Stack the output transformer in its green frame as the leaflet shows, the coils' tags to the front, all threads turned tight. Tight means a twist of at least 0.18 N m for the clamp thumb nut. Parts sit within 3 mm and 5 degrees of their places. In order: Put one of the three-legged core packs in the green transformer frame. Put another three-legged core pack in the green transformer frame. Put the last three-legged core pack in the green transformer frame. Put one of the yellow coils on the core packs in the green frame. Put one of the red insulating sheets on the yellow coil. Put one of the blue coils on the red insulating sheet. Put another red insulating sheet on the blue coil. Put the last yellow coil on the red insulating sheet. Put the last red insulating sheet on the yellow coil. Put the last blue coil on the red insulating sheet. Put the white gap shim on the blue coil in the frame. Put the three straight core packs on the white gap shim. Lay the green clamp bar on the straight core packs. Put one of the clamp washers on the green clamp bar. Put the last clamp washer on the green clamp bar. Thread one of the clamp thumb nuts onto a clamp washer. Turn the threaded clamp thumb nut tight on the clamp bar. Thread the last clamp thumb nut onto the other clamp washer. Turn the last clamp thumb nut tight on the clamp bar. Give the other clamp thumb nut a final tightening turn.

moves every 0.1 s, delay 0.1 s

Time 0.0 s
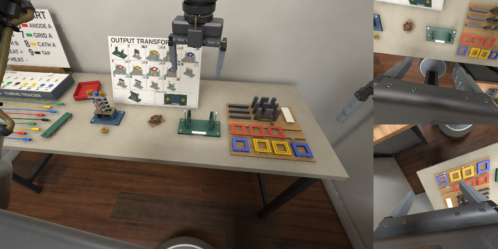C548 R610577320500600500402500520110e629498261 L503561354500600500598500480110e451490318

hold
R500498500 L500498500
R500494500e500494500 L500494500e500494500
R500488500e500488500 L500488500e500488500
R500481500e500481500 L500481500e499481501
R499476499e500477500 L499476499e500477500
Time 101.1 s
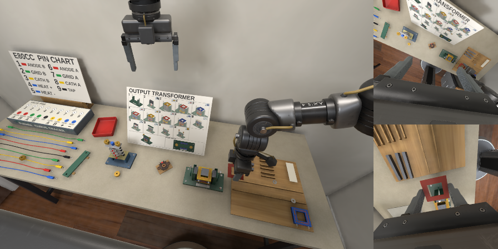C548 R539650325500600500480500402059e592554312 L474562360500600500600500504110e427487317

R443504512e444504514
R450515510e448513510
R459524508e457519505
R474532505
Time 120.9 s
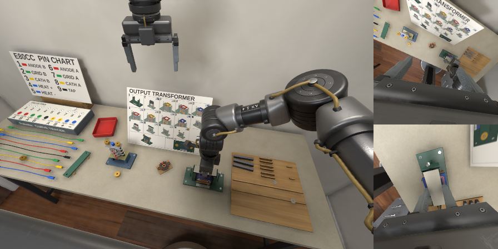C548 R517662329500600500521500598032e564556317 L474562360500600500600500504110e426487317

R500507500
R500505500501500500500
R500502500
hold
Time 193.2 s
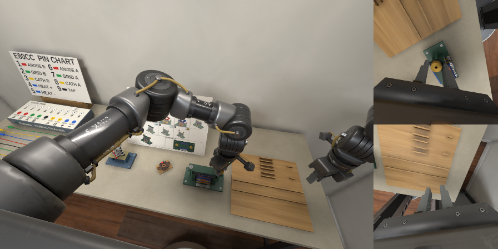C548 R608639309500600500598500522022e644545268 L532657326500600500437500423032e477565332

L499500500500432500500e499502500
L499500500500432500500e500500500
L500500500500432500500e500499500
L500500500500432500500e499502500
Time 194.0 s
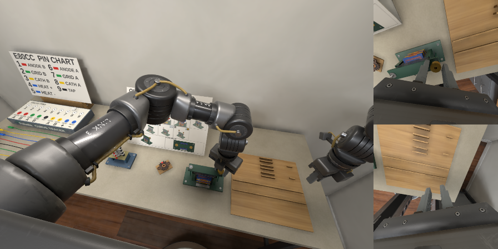C548 R608639309500600500598500522022e644545268 L532658326500600500580500440026e476567332

hold
hold
hold
L500500500500514500500
L500500500500537500500
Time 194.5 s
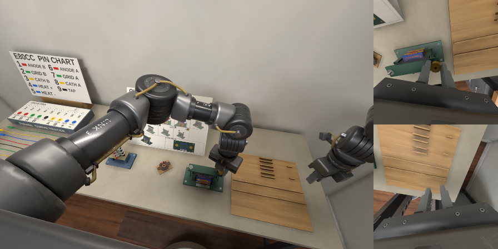C548 R608639309500600500598500522022e644545268 L532658326500600500580500440025e476567332

L500500500500557500500e505484500
L500500500500566500500
L499500500500567500500
L499500500500568500500e507479498
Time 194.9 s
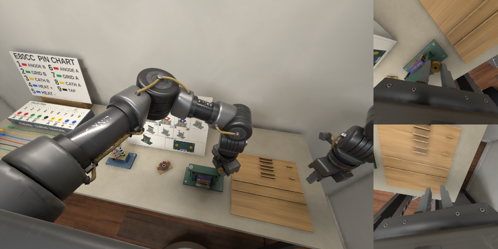C548 R608639310500600500598500522022e644545269 L532658326500600500520500402025e478561332

L499500500500568500500
L499500501500568500500
L499500501500568500500e506490499
L499500501500568500500e502495499
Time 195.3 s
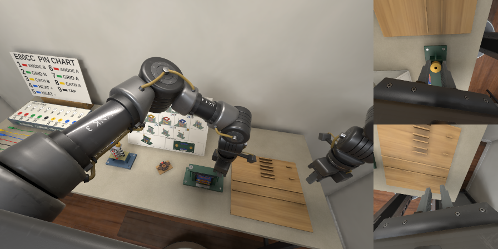C548 R608640310500600500598500522022e644546269 L532658326500600500436500423025e481555331

L500500501500568500500e501499499
L500500501500568500500e502498499
L500500501500568500500e501502500
L500500501501568500500e500501500
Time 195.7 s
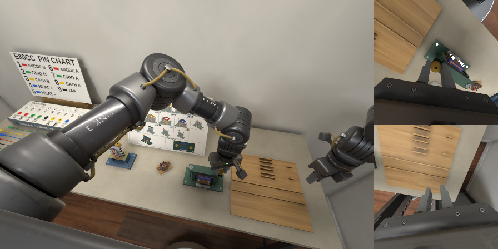C548 R608640310500600500598500522022e644545269 L532658326500600500400500503025e481554331

Re500500500 L500500501500567500500e500500500
L500500501500568500500e501499499
L501500501500568500500e499502501
Re501500499 L501500501500568499500e499502501
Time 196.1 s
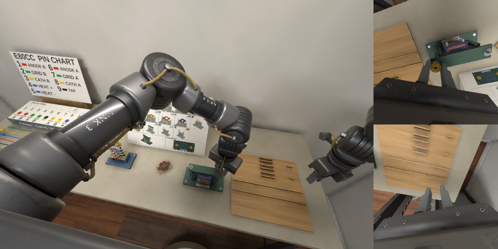C548 R608639310500600500598500522022e644546268 L531658326499600500440500580025e481554331

L501500501500567499500e500500501
L501500501500568500500e501501500
L501500501500568500500e501502500
Re501499500 L501500500500568500500e500499500
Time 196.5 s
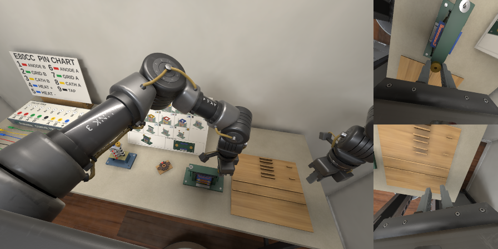C548 R608639310500600500598500522022e644545268 L532657326499600500525500597025e481554331

L501500500500568499500e501498501
L501500500500567500500
L501500500499568500500
L501500500499568500500
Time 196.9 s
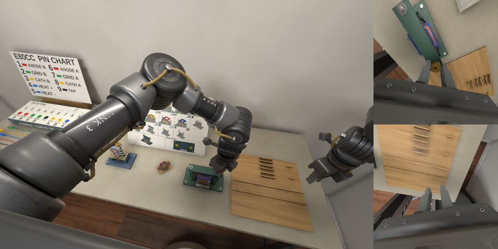C548 R608640309500600500598500522022e644546268 L532658326500600500591500541025e483552330

L500500500500554500500
L500500500500531500500
hold
hold
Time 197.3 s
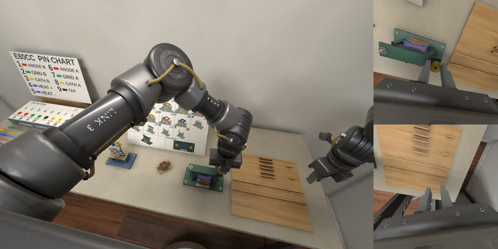C548 R608640309500600500598500522022e644546268 L532658327500600500598500482025e485548329

hold
L500500500500500500511
hold
hold
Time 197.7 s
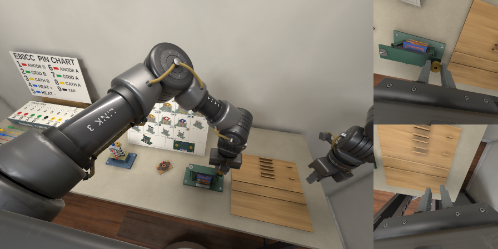C548 R608639309500600500598500522022e644546268 L532658326500600500598500482033e485548329

hold
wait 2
L500491500
L500483500
L500478500
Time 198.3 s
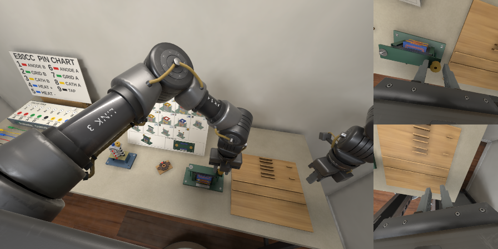C548 R608640309500600500598500522022e644546268 L532656326500600500598500482036e484545329

L499479499
L499486499
hold
L500499500
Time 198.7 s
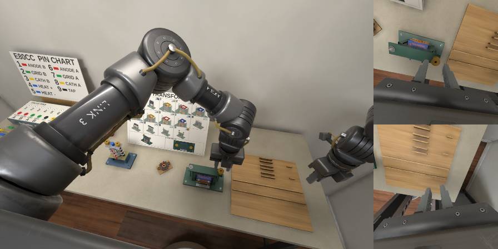C548 R608640309500600500598500522022e644546268 L531650326500600500598500482036e483541329

hold
hold
B500500498
B500500493
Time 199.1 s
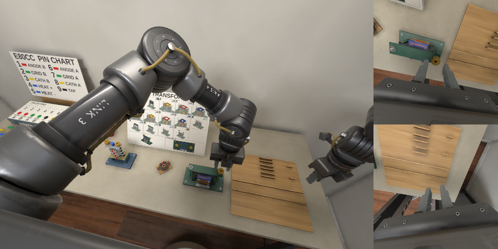C548 R608640309500600500598500522022e644546268 L532650326500600500598500482036e483541329

B500500485
B500500477
R501500499 L502500499 B500500469
B500500462
